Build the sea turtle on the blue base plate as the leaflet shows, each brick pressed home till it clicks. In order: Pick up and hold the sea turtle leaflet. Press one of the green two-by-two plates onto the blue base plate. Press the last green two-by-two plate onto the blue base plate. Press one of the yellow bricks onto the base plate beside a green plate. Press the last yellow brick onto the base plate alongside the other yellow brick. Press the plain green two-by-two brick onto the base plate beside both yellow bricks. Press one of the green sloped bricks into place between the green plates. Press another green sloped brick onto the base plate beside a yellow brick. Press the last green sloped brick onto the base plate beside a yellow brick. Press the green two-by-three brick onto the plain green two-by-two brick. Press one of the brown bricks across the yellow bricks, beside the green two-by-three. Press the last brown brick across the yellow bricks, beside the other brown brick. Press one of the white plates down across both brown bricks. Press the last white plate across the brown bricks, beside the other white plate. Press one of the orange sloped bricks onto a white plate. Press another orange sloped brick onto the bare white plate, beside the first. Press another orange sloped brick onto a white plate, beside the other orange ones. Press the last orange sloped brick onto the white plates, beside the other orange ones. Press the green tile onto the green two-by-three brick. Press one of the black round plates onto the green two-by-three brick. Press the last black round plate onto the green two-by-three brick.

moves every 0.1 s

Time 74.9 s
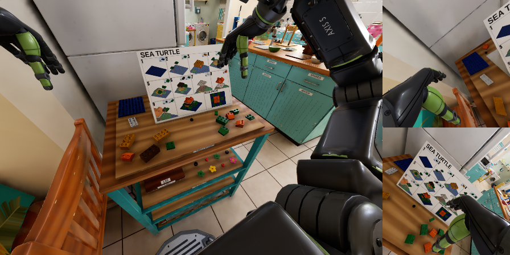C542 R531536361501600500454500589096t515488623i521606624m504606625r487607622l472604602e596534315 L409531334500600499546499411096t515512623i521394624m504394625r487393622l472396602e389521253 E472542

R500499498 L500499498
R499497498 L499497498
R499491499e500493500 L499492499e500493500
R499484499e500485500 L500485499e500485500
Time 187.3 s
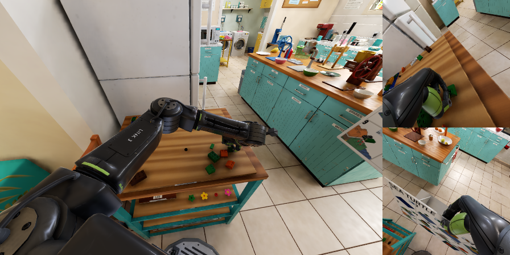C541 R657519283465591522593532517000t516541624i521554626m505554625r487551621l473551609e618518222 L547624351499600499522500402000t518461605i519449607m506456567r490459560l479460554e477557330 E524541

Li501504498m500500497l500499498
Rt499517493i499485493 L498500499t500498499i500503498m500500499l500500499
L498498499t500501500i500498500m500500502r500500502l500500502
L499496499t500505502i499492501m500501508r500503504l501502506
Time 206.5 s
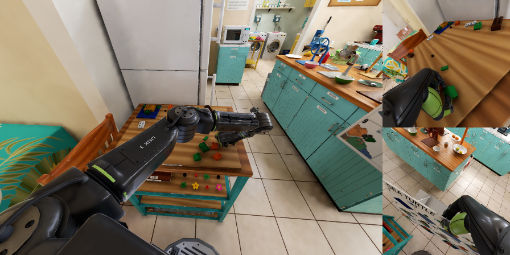C541 R658518283465591522593532517000t515540624i521554626m504554625r487551621l473551609e618517223 L540622358505599513594500466011t517472607i518436608m506456563r490459557l478459551e489560323 E524541

L497471494t500499499i500504499m500500501r500499501l500500501
L497468495i500503499m500500503r500501502l501501502
L498466499m500500504r500501503l501501503
L499468502
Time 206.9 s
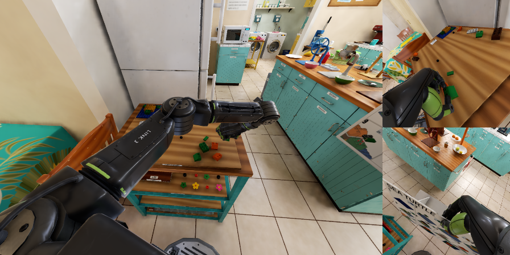C541 R658518283465591522593532517000t515540624i521554626m504553625r487551621l473551609e618517223 L540608357505599513594499466011t518472607i517436608m506456566r490458558l479459553e487553325 E524541

L500475503
L500484502
L499492500
L498497499
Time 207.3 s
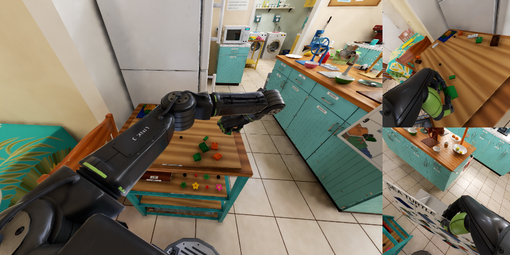C541 R658518283465591522593532517000t515540624i521554626m504553625r487551621l473551609e618517223 L540601358505599513594499466011t518472607i517436608m506456567r490458559l479459554e488549324 E524541

Lm500501501r500501501l500500501
hold
Rt500517493i499487495m500498499 B500502497
B499507488
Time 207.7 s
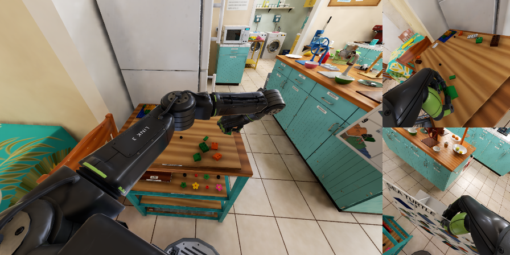C541 R658518283465591522593532517000t515540624i521554626m504553625r487551621l473551609e617517223 L540601358505599513594499466010t518472607i517436608m506456568r490459560l478459555e487549324 E524541

B497514474
B496521461
B495528449
B495534440
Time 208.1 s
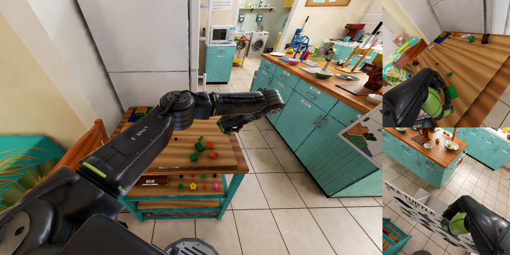C541 R657518283465591522593532517000t515540624i521554626m503554625r487552621l473551609e617517223 L539601358505599513594500466010t518472607i517436608m506457568r490459560l478459555e486549325 E524541

B495538433
B495540428
B494541425
B494541424
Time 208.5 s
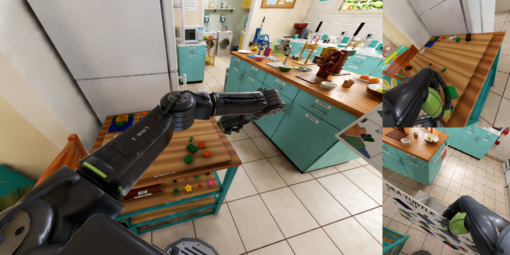C541 R657518283465591522593532517000t515540624i521554626m503554625r487552621l473551609e615517220 L540601358505599513594499466010t518472607i517436608m506457568r490459560l478459555e488550325 E524541

B495540427
B495537433
B495533441
B496528450
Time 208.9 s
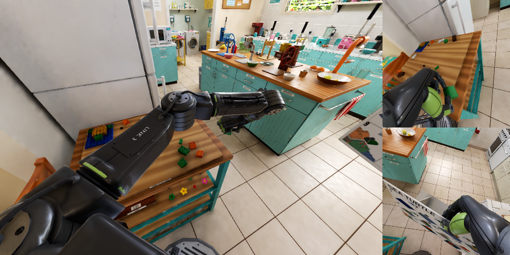C541 R658518283465591522593532517000t515540624i521554626m504554625r487551621l473551609e618517223 L540601358505599513594499466010t518472607i517436608m506457568r490459560l478459555e488550324 E524541

B497521461
Rr501499500 B497514474
B498507487
hold
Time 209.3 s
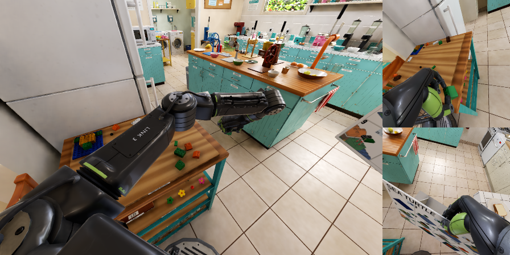C541 R658518283465591522593532517000t515540624i521554626m503554625r487552621l473551609e618517223 L541601358505599513594499466010t518472607i517436608m506457568r490459560l478459555e489550324 E524541

hold
hold
hold
R495496499
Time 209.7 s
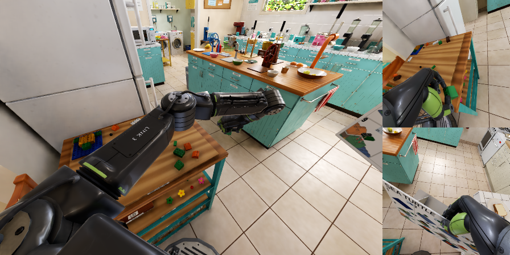C541 R658518283465591522593532517000t515540624i521554626m503554625r488552621l473551609e617517223 L540601358505599513594500466010t518472607i517436608m506457568r490459560l478459555e487549324 E524541

hold
hold
hold
hold
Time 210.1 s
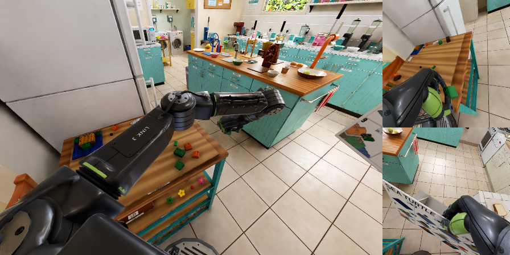C541 R658518283465591522593532517000t515540624i521554626m503554625r488552621l473551609e618517223 L540601358505599513594499466010t518472607i517436608m506457568r490459560l478459555e488549324 E524541

L488499500500499500500e490496504
L474500501500498500500e479493511
L460501503500495500500e468492515
L451501504500493500500e460486514
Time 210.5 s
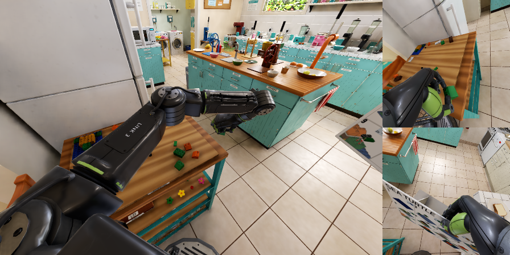C541 R657518283465591522593532517000t515540624i521554626m503554625r488552621l473551609e618518222 L533601359505599513595500468010t518472607i517436608m506457568r490459560l478459555e478547329 E524541

L447501504500492500500e459480511
L447501503499492500500t499499499i501504498e461476507
L447501503499493500500t499498499i501505498m500500499r500499499l501500499e464473503
L447502503500493500500m500499498e465472499
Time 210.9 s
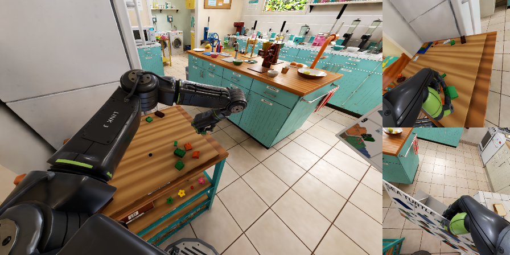C541 R658518283465591522593532517000t515540624i521554626m503554625r488552621l473551609e618517223 L508602361503599514598499481010t517472607i518436608m506457568r490459560l478459554e460537332 E524541

L447501503500492500500t500497498r500499498l500500498e464477497
L447501504499492501500t500496498i501506497m500499498r500499498e463489498
L447502504499493501500t500497498i501505498m500500498r500499498l500499498e460499499
L447502505500493500500t500499498i501504498m500500499e459501497
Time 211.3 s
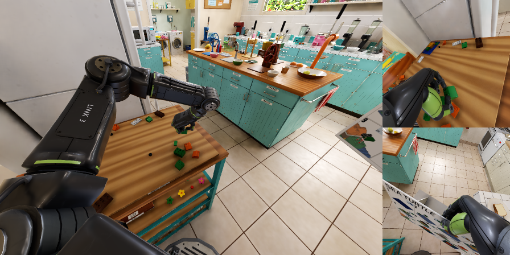C541 R658518283465591522593532517000t515540624i521554626m503554625r488552621l473551609e618517223 L486603363501599514600500492011t517472607i518436608m506455565r490457558l478459552e443531331 E524541

L447501505500493500500t500499499m500500501r500501501l501500501e460501495
L447502503499493501500i500503498m500500502r500501502e461502493
Rt499517493i499486494 L448501503500493501500m500501502l500501502e461505491
L447502504500492501500e461510490
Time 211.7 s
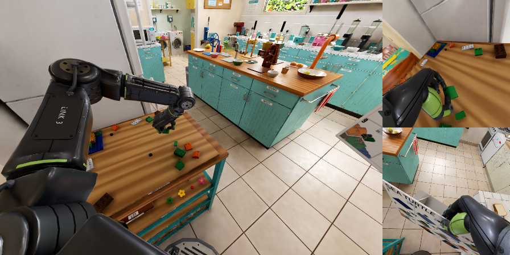C541 R658518283465591522593532517000t515540624i521554626m503554625r488552621l473551609e618518223 L463604365500599514600500502011t517472607i518436608m506456566r490458559l479459553e425532328 E524541

L447502505500492500500e462511488
L447502504500493500500e465508486
L447502504500493501500e467507484
L448502504500493501500e470508484
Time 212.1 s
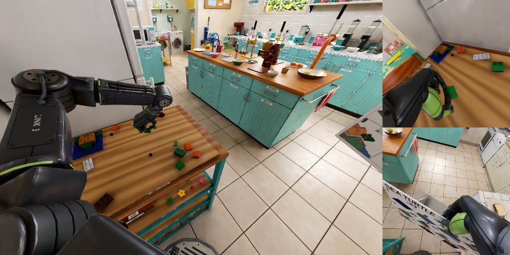C541 R658518283465591522593532517000t515540624i521553626m503554625r488552621l473551609e618518223 L443605367498599513599500512011t517472607i518436608m506456567r490458559l478460554e409536322 E524541

L448502504500493500500e472508483
L448502504500493500500
L448502504500492501500
L447502504500492501500e477516483
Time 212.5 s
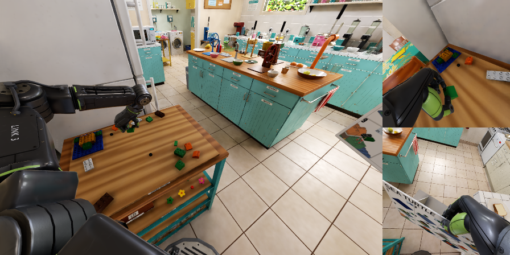C541 R658518283465591522593532517000t515540624i521553626m503554625r488552621l473551609e618517223 L421606369497599513597500523011t517472607i518436608m506456567r490458559l478460554e397540314 E524541

L447502504501493500500
L447502503501493500500
L448501504500493501500
L448502504500493501500t500497498
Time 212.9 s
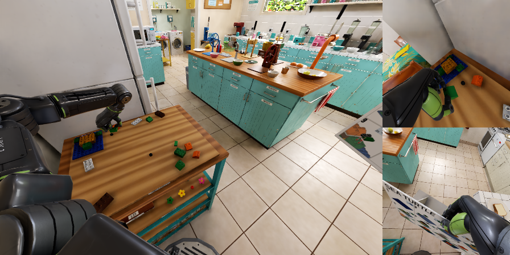C541 R658518283465591522593532517000t515540624i521553626m503554625r488552621l473551609e619518223 L395608371495599512594501535011t517472607i518436608m506456567r490458559l478460554e389546307 E524541

L449502504500493501500t500498498i500503499
L449502504500493501500i501504499
L448502504501492501500t500497499e498507499
L449502503501492501500t500497498i501505498m500499499r500500499l500500499e500507501
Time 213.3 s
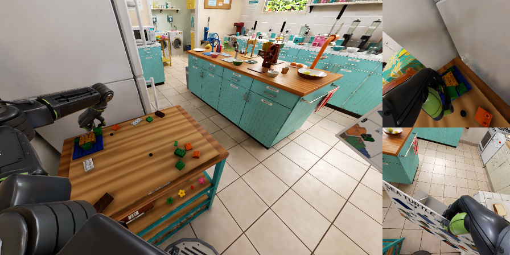C541 R658518283465591522593532517000t515540624i521553626m503554625r488552621l473551609e619517223 L373609374493599511589501545010t517472607i518436608m506456567r490458559l478460554e387549305 E524541

L456503503500494500500m500499498r499499498l500499498
L466503503500495500500t500496498m500500497
L480505502i501506498m500500497r500499498
L491507500l500499499
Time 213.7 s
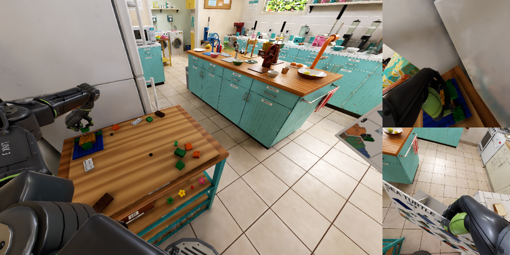C541 R658518283465591522593531517000t515540624i521553626m503554625r488552621l473551609e619517223 L358611375492599510586501552011t517472607i518436608m506456564r490457557l478459552e389550307 E524541

L497505499t500497498i500505498
Lt500499499i500503499m500500501l501500500
Lm500500503r500501502l501501502
hold
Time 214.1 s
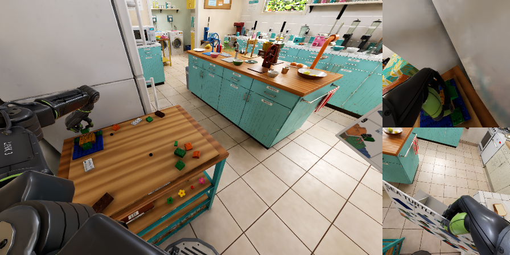C541 R658518283465591522593532517000t515540624i521553626m503554625r488552621l473551609e619517223 L357613375492599510586502551011t517472607i517436608m506456564r490457557l478458552e389551308 E524541

Lm500500503r500501503l500501502
hold
L501498499
L502498499
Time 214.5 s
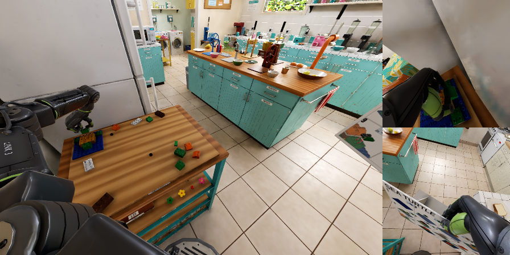C541 R658518283465591522593532517000t515540624i521553626m503554625r488552621l473551609e619517223 L357613375492599510586502551011t517472607i517436608m506456567r490458560l478460554e389551308 E524541

hold
hold
hold
L498502500503499502500
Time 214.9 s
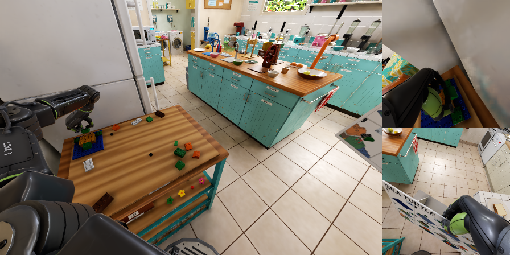C541 R658518283465591522593532517000t515540624i521553626m503554625r488552621l473551609e619517223 L357613375492599510586502551011t517472607i517436608m506456567r490458560l478460554e389551308 E524541

L497505500505499504500
L497510499
L499512499501500501500
L500510499
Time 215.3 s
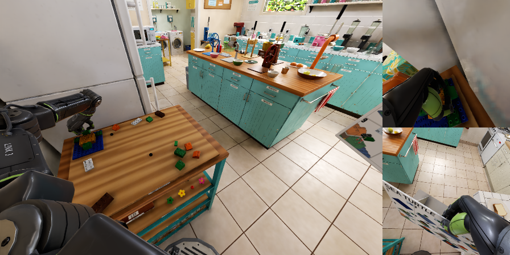C541 R658518283465591522593531517000t515540624i521553626m503554625r488552621l473551609e619517223 L356616375488598515585502552011t517472607i517436608m506456567r490458560l478460554e388552307 E524541

Rt500517494i499485494 L500506499
L500503498
hold
Rt500518493i497487494m501499500 L500500498
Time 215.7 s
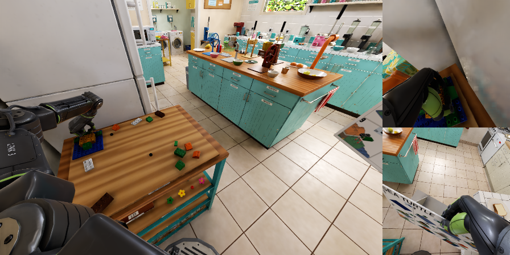C541 R658518283465591522593532517000t515539625i523552626m504553625r488552621l473551609e619517223 L356619375488598515585503552011t517472607i517436608m506456567r490458560l478460554e389552307 E524541

hold
L500500499
hold
Rt502518493i500485494 L500500499
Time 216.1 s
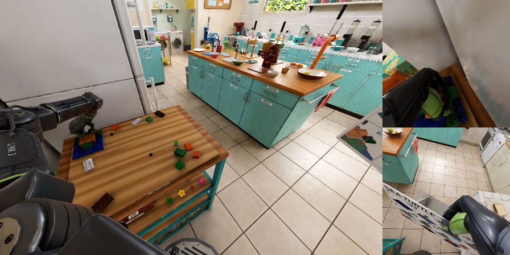C541 R658518283465591522593532517000t514540624i519553626m504554626r488552621l473551609e619517223 L356620375488598515585503552011t517472607i517436608m506456567r490458560l478460554e389552307 E524541

L500501499
Rt502519493m500497499
hold
hold
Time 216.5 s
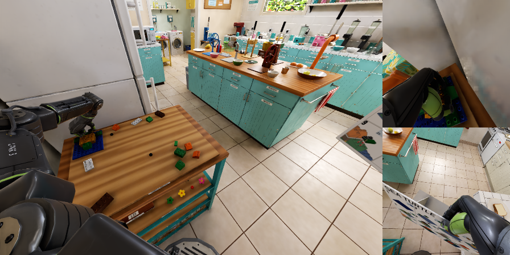C541 R658518283465591522593532517000t514540625i519553626m504554626r488552621l473551609e619517223 L356620375488598515585503552011t517472607i517436608m506456567r490458560l478460554e389553308 E524541

L500498499t500498499i501504498
L500496499i501505498m500500499r500500499
Lt500497498m500500498r500499498l501500499
L500498498501500500500t500498498
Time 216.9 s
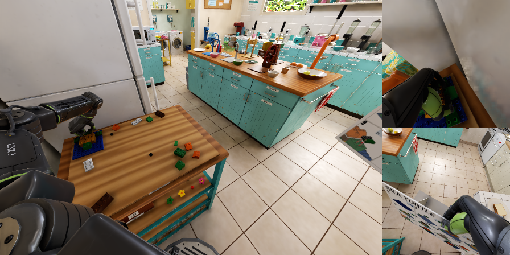C541 R658518283465591522593532517000t514540625i518553626m504554626r488552621l473551609e619517223 L356619375488598515585502552011t517472607i518436608m506456566r490458559l478460554e389552307 E524541

L500500498t500499499i501503499
Rt503519493i501484493m500498499r500498499 Lm500500501r500501501l500500501
L500501499m500500502
L500502499
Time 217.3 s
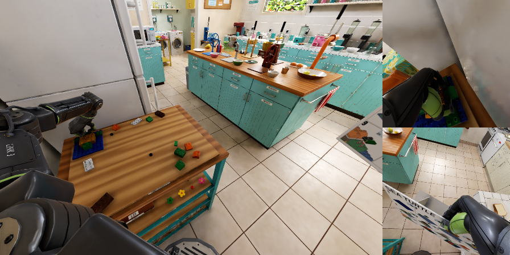C541 R658518283465591522593532517000t514540625i519553626m504554626r487552621l473551609e619517223 L356620375488598515585502552011t517472607i518436608m506456566r490458559l479460554e388553307 E524541

hold
hold
hold
L500502499t500496498i500506497
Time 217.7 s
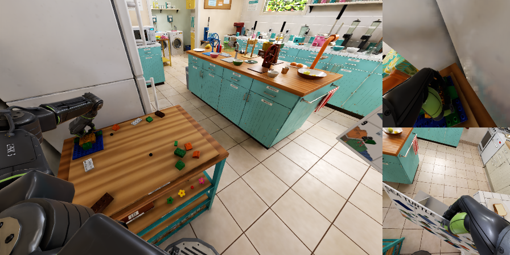C541 R658518283465591522593532517000t514540625i519553626m504554626r487552621l473551609e619518223 L356620375488598516585502552011t518472607i518436608m506456567r490459560l478460554e388553307 E524541

L500504499t501493497i501509496m500500499
L500507500t501489495i502512494m500500498r499499498l500499499
L500509500t501488495i502513494m500500497l500499498
L499510500t501486494i502514493m500500497r500499498
